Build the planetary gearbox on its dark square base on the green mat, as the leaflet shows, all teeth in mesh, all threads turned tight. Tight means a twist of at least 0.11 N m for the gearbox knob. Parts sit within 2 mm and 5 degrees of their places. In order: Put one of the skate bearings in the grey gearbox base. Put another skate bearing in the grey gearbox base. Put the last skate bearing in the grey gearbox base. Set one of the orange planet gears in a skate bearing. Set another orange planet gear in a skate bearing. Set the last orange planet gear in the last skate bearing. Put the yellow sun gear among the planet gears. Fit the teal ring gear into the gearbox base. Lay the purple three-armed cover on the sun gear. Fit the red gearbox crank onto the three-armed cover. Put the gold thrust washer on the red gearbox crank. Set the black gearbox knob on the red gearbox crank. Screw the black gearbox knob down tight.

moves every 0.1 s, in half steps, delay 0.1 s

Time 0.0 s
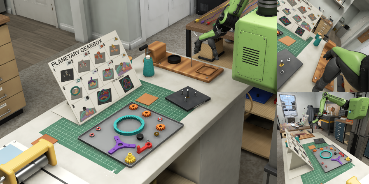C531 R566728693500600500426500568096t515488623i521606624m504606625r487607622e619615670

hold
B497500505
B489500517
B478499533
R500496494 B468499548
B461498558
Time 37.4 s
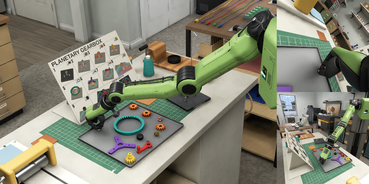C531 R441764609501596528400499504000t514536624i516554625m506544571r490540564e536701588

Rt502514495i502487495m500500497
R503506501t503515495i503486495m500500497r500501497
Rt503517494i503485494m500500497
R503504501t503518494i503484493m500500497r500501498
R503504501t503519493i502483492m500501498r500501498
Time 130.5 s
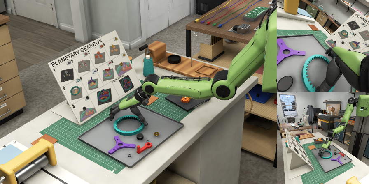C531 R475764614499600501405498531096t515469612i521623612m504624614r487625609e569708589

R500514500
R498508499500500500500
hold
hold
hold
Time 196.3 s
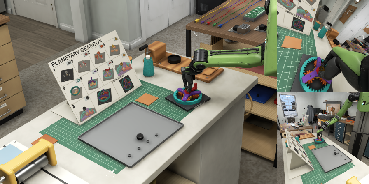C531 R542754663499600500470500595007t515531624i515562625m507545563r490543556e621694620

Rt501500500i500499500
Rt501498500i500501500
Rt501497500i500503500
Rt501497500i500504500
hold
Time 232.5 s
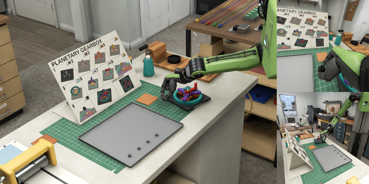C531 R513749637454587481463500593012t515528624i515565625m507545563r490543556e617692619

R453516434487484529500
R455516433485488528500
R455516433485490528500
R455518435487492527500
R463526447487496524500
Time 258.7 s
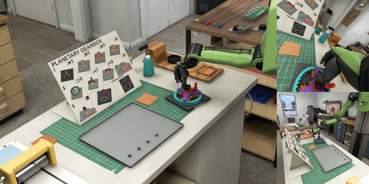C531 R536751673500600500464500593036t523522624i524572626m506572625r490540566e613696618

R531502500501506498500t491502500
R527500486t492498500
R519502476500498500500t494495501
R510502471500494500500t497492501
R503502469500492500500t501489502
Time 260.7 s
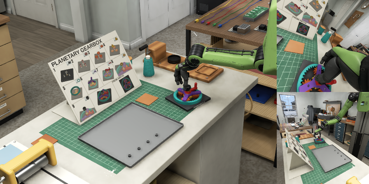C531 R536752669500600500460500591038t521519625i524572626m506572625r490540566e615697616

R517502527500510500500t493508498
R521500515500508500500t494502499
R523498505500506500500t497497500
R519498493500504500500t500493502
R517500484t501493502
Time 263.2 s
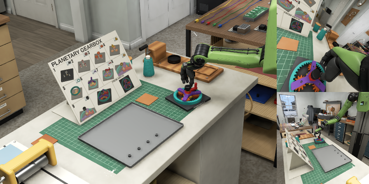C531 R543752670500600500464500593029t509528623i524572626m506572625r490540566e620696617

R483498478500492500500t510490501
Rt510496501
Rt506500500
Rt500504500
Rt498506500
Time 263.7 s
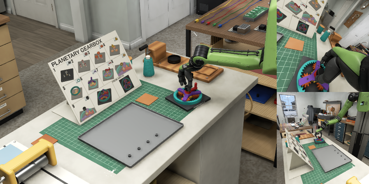C531 R541752666500600500459500591043t520515625i524572626m506572625r490540566e620697615

Rt496507499
Rt495507499
R489502503500498500500t495507499
R482502506t496508499
R480500514t497509499
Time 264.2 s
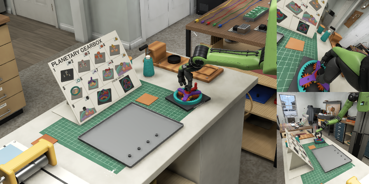C531 R540752666500600500459500591042t515516625i524572626m506572625r490540566e619697615

R479500522t499512499
R484500530500504500500t499515498
R493502535500506500500t498519498
R507502535500508500500t495521497
R521502527500510500500t492515497
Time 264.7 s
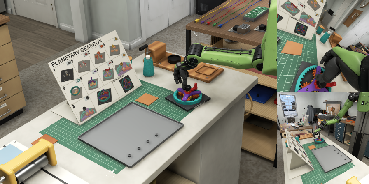C531 R535752671500600500462500592034t519524624i524572626m506572625r490540566e613696617

R526500511500508500500t495505498
R524498498t500493501
R517498487t502490502
R514498481t502490502
R511502474500496500500t503490502
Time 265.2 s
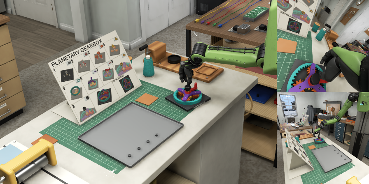C531 R542752672500600500467500594026t513531622i524572626m506572625r490540566e617695618

R504502470500492500500t504486503
R494500468500490500500t506484503
R483498473500490500500t508485503
R483498485t509492501
Rt506498500
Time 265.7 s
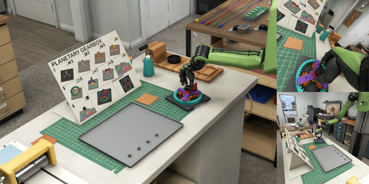C531 R541751666500600500460500591042t516515625i524572626m506572625r490540566e620697616

Rt500504500
Rt497507499
hold
R500500500t496507499
R493500503500498500500t496507499
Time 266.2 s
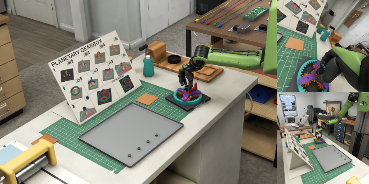C531 R541752665500600500460500591040t517517625i524572626m506572625r490540566e620697615

R485500505500496500500
R480498509t497508499
R478498517t499510499
R479500527502502501500t501514499
R485498533502506501500t501518498
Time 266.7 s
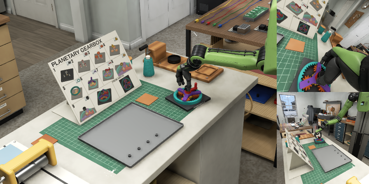C531 R538752667500600500459500591047t514510625i524572626m506572625r490540566e616697615

R499500537500508500500t498522497
R512502533500508500500t494520497
R524502519500508500500t494509498
R526498504500508500500t499495501
R521498492t501490502
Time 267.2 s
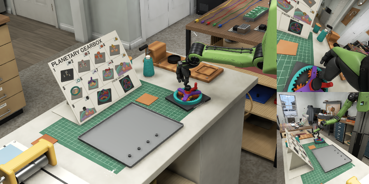C531 R539752674500600500466500594025t514532622i524572626m506572625r490540566e614695618

R517498484t501490502
R512500477500496500500t501491502
R509502470500492500500t502488502
R501502468500490500500t504485502
R489502468500490500500t506482503
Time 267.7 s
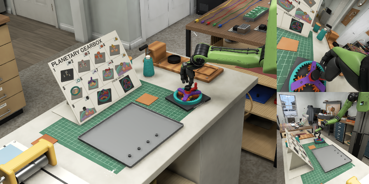C531 R543752670500600500463500593026t510531623i524572626m506572625r490540566e620696617

R476498478500492500500t509485502
R472498492500494500500t509493501
R475502506500496500500t505499500
R481500516500500500500t499505500
R489498522500504500500t497508499
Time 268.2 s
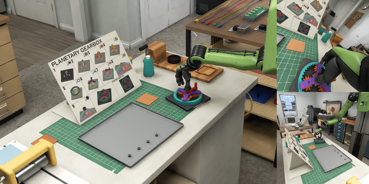C531 R537752667500600500458500591045t519512625i524572626m506572625r490540566e617697615

R496498526500506500500t495511499
R503500530502508501500t494513499
R512500531500510500500t491514498
R522502521501508498500t489510498
R529502506500506500500t490505499
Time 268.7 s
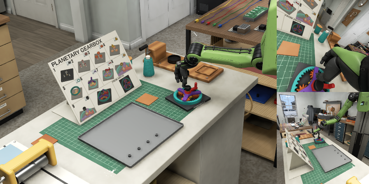C531 R537752673500600500465500594033t516525624i524572626m506572625r490540566e613696618

R527500493500506500500t498498500
R525498485t503495501
R519498481
R509502473500494500500t504495501
R495502469500488500500t503495501
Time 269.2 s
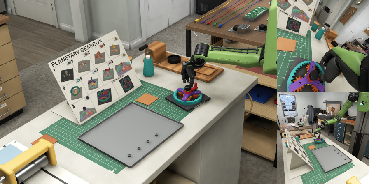C531 R544752671500600500467500595032t513525624i524572626m506572625r490540566e620695618

R480500471500486500500t504495501
R469498479500488500500t505496501
R462498489500490500500t506499501
R464500501500492500500
R470500515t503504500
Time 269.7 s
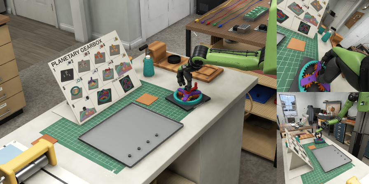C531 R538752665500600500457500590041t516516625i524572626m506572625r490540566e618697615

R483500525500502500500t501505499
R494500529500508500500t499505499
R507498530500512500500t498503499
R520500529500514500500t496502500
R530500520500514500500
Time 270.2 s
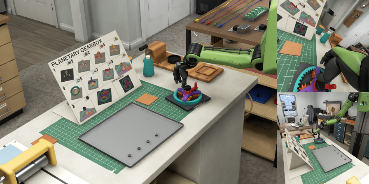C531 R536752672500600500462500592035t519523624i524572626m506572625r490540566e612696617

R534500509500512500500t496499500
R533500496t496497500
R528500484502502501500t497496500
R517498475500498500500t498495500
R504498470500492500500t500495501
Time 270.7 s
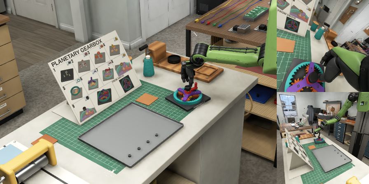C531 R544752672500600500469500595034t513523624i524572626m506572625r490540566e619695618

R491500469500488500500
R480500471500486500500t502498501
R479500480500488500500t503500500
R487500490t504502500
Rt504504499
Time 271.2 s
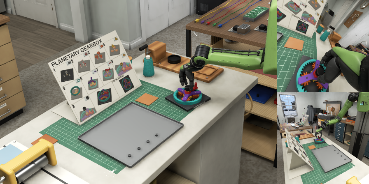C531 R541752666500600500459500591040t512517625i524572626m506572625r490540566e621697615

Rt504504499
R499500502t503505499
R497500501502494497500t502506500i500497500m500499500
R497500498506482490500t501512498i499494499m500496499r500500498
R498500496508474486500t501520496i499491498m500492498r500500497
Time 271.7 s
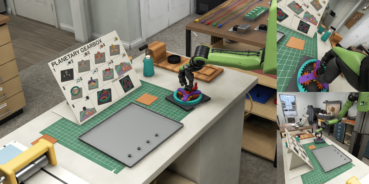C531 R541752665502600501455500590038t515518624i524571626m506572625r490540566e620697615

R498502496509470485500t500503500i500502500m500501501r500500501
R498502499511470486500m500504501r500500502
R497502501510470487500
R499504497510470487500t498501500
R500502496512468488500t498502500
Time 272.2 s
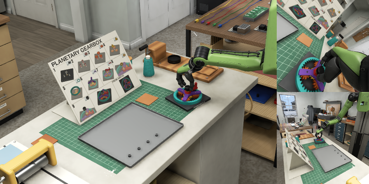C531 R541752664513598512433500574036t516520625i524571625m506572625r490540566e620698614

R501502494512468488500
R501502494513470489500t499502500
R501502494512470491500t500501500
R501502494512470491500t501500500
R501502494510478495500
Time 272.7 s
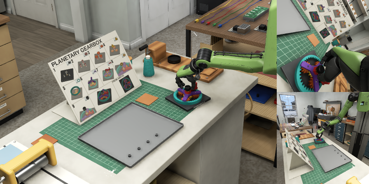C531 R542752664517594529414500551034t514522625i524571625m506572625r490540566e623698613

R500502496504490498500
hold
R498500499500500500500
hold
R501500498t500506500i500495500m500495500
hold
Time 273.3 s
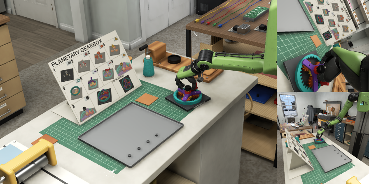C531 R542753663517593533410500545035t515522625i524571625m506572625r490540566e624698612

R499500497t500506500i500495500m500495500
Rt500501500i500495500m500495500
Ri500495500m500495500
Ri500499500m500495500
R500500500497506501500m500495500
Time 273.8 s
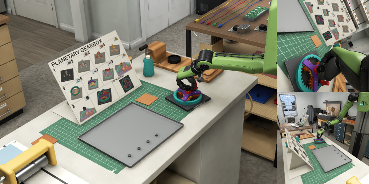C531 R542753663517593533410500545024t515525625i524565626m506564625r490540566e624698612

R502500501491518504500t501510498i499495499m500497499r500500499
R501498503488528509500t502524493i498487497m500492496r500500497
R501498503487532511500t504531489i498484495m499488494
R502498504487530511500m499487494r500500497
R502498504488530509500i498484494m499487494r500500497
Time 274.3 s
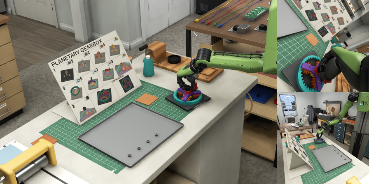C531 R542753663516597520422500562020t512528624i524563626m506562625r490540564e622698613

R502498504488530512500t507533487i497482493m500485493
R503498502488530512500t508536484i496481492m500484492r500500497
R503498502490530513500t510539482i495479492m500483492r500501497
R503498502489530514500
R503498502491530515500r500501497
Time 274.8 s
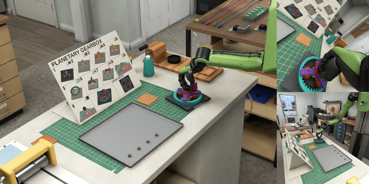C531 R542753663508599506442500582018t511529624i525563626m507562624r490541559e622698614

R503498502491530515500t511538482i496478491m498482491
R504498500491530515500
R504498500491528518500t513538482r500501499
R504498500492526521500
R506498501493526524500
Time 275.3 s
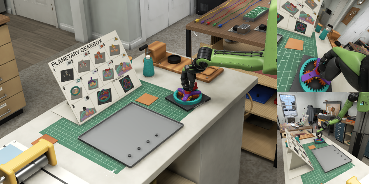C531 R543753663493600498466500594016t510530624i527562626m505561624r490542556e623697614

R506498501493524526500t515537482i493478490r500501499
R506498501495522527500
R504498500495516523500t516536483i494476489m501484493
R503500499
hold
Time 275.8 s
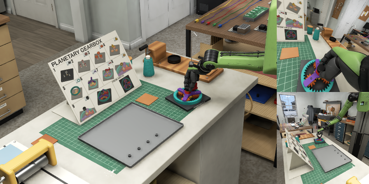C531 R544753663472596495484500599016t512531624i527564626m506559623r490543555e630696615

Ri490474488m499488495
Rt510537482i488473487m499493497
Rt505520493i491484494m499498499
Rt499500500i499500500m500501500
Rt500498500i502501500m501502500
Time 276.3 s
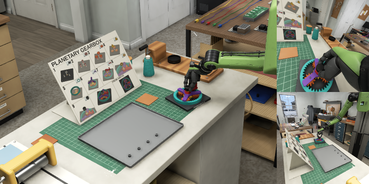C531 R544753663472596495485500599013t515531624i529564626m506553621r490543555e631696615

Rt501497500i502502500m501504501
R489496498503494495500t501497500i501503500m501505501
R487496499505486484500t501493500i499507499m501512502r500499503
R485496498507480476500t500492500i497507499m500518503r500499505
R485496498507476474500t500495500i495504499m500520504r500499506
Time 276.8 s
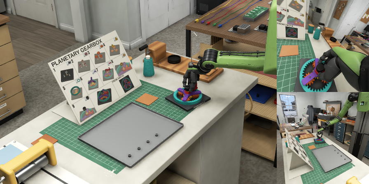C531 R544753664479598496479499598027t515524624i531570626m507561622r490543557e629697615

R492500498506476475500t500499500r500499505
R496500500508474479500i496499500m500502501r500499505
R498500499508472479500i497499500m500497500r500499504
R498500499509472482500m500496500r500499503
R497500498509472485500
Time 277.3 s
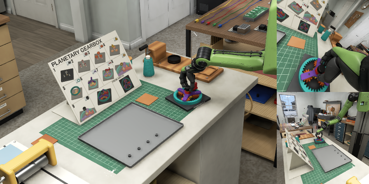C531 R542753663501600501455500589036t515522624i525572625m507573625r490541565e623697614

R495500497509470485500
R495500497509470485500
R498500496511470486500
R496500495512470488500
R496500495512470488500
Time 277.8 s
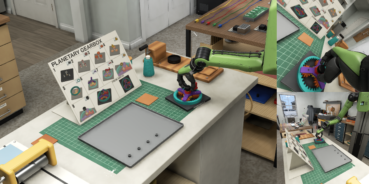C531 R542753663513598513432500573036t515522624i524572625m507572625r490540566e622698614

R498500496512470488500
R498502496513470489500
R500502496512470491500
R500502496514470492500
R500500496510476495500
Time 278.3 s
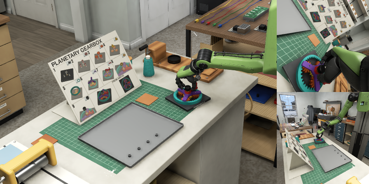C531 R542753663517594529414500551036t515522624i524572625m507572625r490540566e623698612

hold
R498500499501498498500
R500500500500500500500
R500500500
hold
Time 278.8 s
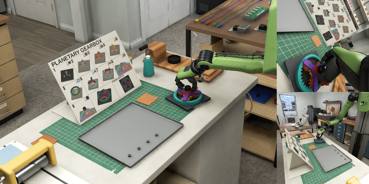C531 R542753663516593534410500544036t515522624i524572625m507572625r490540566e624699612

Rt500504500i500496500m500495500
hold
R500500500i500496500m500495500
Rt500503500i499496500m500495500
Rt500503500i500496500m500495500
Ri500496500m500495500
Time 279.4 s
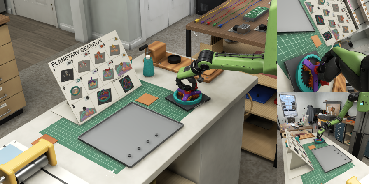C531 R542753663516593534410500544026t515525624i524567625m507566625r490540566e625698612

R502500501496508502500t500499500i499500500m500499500
R502500501491520504500t501514496i499494498m499494497r500500499
R501500503487526506500t503528490i498487495m499487493r500500497
R501498503488530509500t504537484i498481493m499482491
R501496503487530511500t505535485r500500497
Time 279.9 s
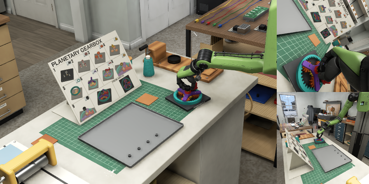C531 R542753663517595526416500555021t514528623i524564625m506563625r490540565e623698613

R502496504488532512500t507535485i497482494m499482492r500500497
R502496504488532512500
R503498502488530512500t509536484r500500497
R505498503490530513500t510536484r500501497
R507498504490532513500
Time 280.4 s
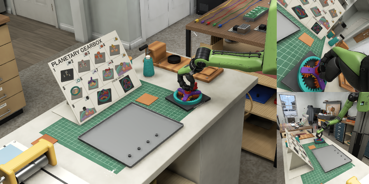C531 R542753663512599510435500576019t510529623i525562625m507563624r490540560e622698614

R505498503491532515500t513536484r500501498
R508498502491530515500
R510498504492530516500t515535484r500501498
R510498504491530518500
R509498501492528521500t517535484i495482493r500501499
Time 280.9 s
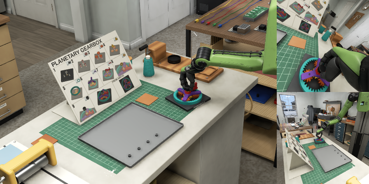C531 R542753663499600500459500591017t508530623i525562625m507562624r490542557e623697614

R505498499493526524500
R505500499493524524500t517534484i495480491
R504500498493522526500
R499498497495516523500i497477490m499490495
Rt515532485m499492497
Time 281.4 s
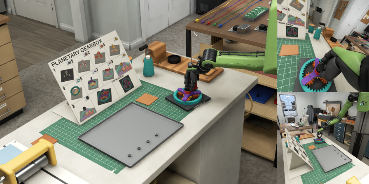C531 R544753664477597496482500598012t512533622i523565625m507555622r490543556e629697615

R490496501t513530485i497475490m499499500
Ri496474489m500503503
Rm500505503
Rt508516494i498486496m500501501
Rt500499500i501500500m500498498
R488496500501498503500t500498500i501501500m500499499
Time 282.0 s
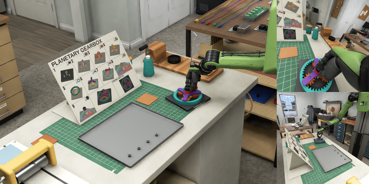C531 R545753663472596495485500599009t513534622i523566625m505550621r490543556e631696615

Rt501498500i501503500m500502499
R488496500503494495500t501497500i500504500m500504500
R485494498503488483500t502492501i500508500m501515503r500499502
R485494498506482475500t503490502i500505500m501521505r500499505
R484494500507476476500i500501500m501524505r500497506
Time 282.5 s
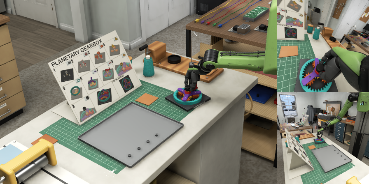C531 R544753663478597496481500598019t513529623i524571626m505553620r490542556e629697615

R489498498507474476500t501497501i500498500m501520503r500498506
R496500500506474478500m500504501r500499505
R498500499508472479500m500496500
R497500498509470482500
R497500498509470485500m500497500r500500501
